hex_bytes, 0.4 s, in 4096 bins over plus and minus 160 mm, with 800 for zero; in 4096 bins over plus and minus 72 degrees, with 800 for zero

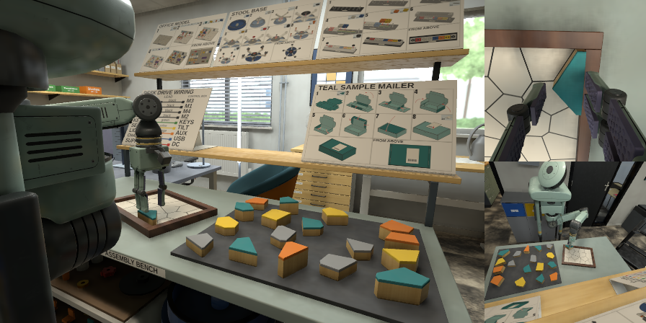R -237 238 699, 0 100 0, -68 0 -73, 42. Base. Camera 310, 0 18 98, 100 -1 0

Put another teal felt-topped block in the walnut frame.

B1B57B71E8027FE5C5802800800800
